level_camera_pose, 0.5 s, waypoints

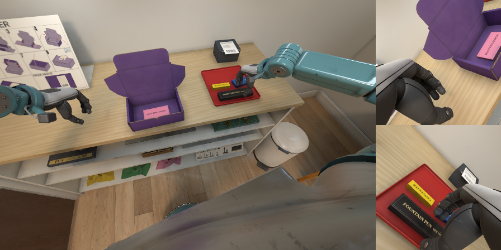R 234 447 471, 0 100 0, -22 0 97, 48, tips 15 15 124, 21 78 125, 4 79 125. L -337 382 279, 0 100 0, -10 0 -100, 26, tips 15 -26 125, 21 -67 125, 4 -67 126. Base. Camera 528, 0 85 53, 100 0 0
R558612368500600500478500597048t500500500i500500500m500500500 L416596320500600500490500400026t500500500i500500500m500500500 B500500500

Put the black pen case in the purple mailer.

R556622375500600500478500597049m500501500 L416595320i500499500m500501499
